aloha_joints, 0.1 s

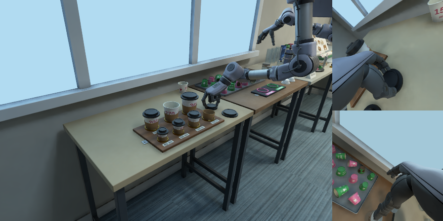R joints -14 43 135 26 -78 30, 403 -361 279, 0 0 -100, 100 0 0, 96, tips 15 -12 123, 26 105 124, 5 106 125, -16 106 122, -40 102 103. L joints -22 0 96 -37 -60 75, 304 357 22, 0 0 -100, -50 -87 0, 48, tips 15 -14 124, 23 -77 125, 5 -78 125, -11 -40 61, -27 -38 56. Torso joints 603. Base. Camera -372 1255 514, 69 -58 -44, -64 -77 0
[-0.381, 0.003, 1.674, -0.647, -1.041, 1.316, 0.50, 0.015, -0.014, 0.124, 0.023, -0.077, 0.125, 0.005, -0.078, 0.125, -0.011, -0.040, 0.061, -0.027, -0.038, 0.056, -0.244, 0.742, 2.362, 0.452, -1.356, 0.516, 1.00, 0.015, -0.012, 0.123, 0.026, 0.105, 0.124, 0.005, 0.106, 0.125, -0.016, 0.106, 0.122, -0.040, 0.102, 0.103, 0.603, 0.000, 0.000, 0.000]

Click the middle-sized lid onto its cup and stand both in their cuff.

[-0.334, -0.012, 1.715, -0.636, -1.123, 1.276, 0.35, 0.016, -0.023, 0.123, 0.022, -0.071, 0.124, 0.005, -0.075, 0.124, -0.011, -0.040, 0.059, -0.027, -0.038, 0.054, -0.244, 0.743, 2.361, 0.452, -1.355, 0.516, 1.00, 0.015, -0.012, 0.123, 0.026, 0.105, 0.124, 0.005, 0.106, 0.125, -0.016, 0.106, 0.122, -0.040, 0.102, 0.103, 0.603, 0.000, 0.000, 0.000]
